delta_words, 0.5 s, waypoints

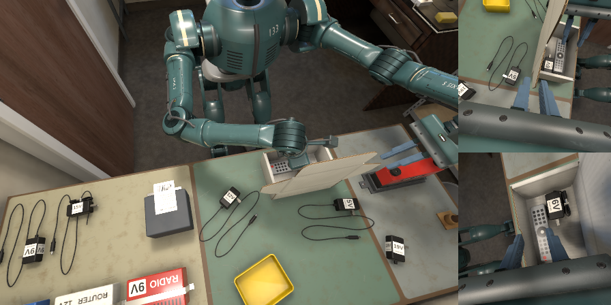R 213 567 275, 39 89 24, 21 17 -96, 39. L 405 475 213, -58 81 -12, -22 -1 98, 17. Base. Camera 679, 1 90 44, 100 -1 0

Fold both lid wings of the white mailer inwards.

R left 77 up 72 near 33 tipnear 3 tipright 3 close 22 L right 0
